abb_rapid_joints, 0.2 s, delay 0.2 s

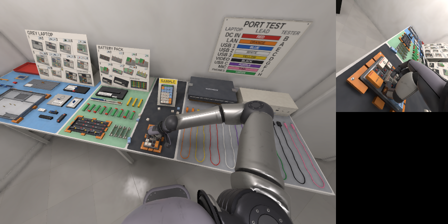R joints 94 40 62 117 -112 -30 18, 406 26 25, 0 0 -100, 37 93 0, 7, tips 14 25 91, 15 51 91, 5 37 56, -8 35 50. Torso joints 752. Base. Head -8 52. Camera 125 -12 618, 61 -8 -79, -14 -99 0
MoveAbsJ [93.7,40.2,61.6,116.9,-111.5,-29.7,18.3], vmax, fine, tool0;
g_MoveTo 6.7;
Set_thumb [14.1,24.8,90.7];
Set_index [15.0,50.8,91.4];
Set_middle [5.1,37.3,55.7];
Set_ring [-8.2,34.7,50.1];
Set_torso [752.0];
Set_base [0.0,0.0,0.0];
Set_head [-8.0,52.1];

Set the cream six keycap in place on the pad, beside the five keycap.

MoveAbsJ [95.9,38.1,61.5,116.5,-107.6,-33.3,17.6], vmax, fine, tool0;
g_MoveTo 9.8;
Set_thumb [14.1,22.2,91.1];
Set_index [15.0,53.3,91.5];
Set_middle [5.1,37.4,55.7];
Set_ring [-8.2,34.7,50.0];
Set_base [-0.1,0.0,0.0];
